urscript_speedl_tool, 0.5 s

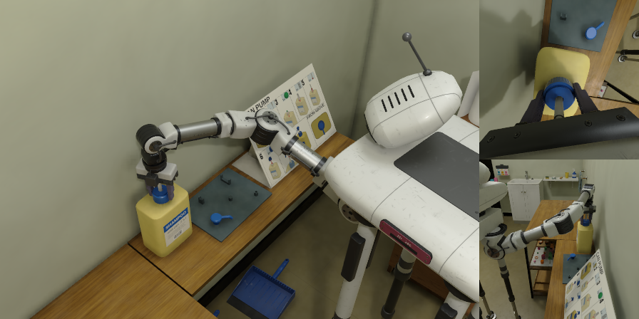R -245 1163 1073, 2 100 2, 96 -1 -29, 53. Base. Camera 1377, 0 69 72, 100 1 0

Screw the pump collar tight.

speedl(in_tool([0.001, 0.001, 0.001, 0.00, 0.00, 0.95]), a=5)
rq_move(97)
set_base([0.000, 0.000, 0.000])
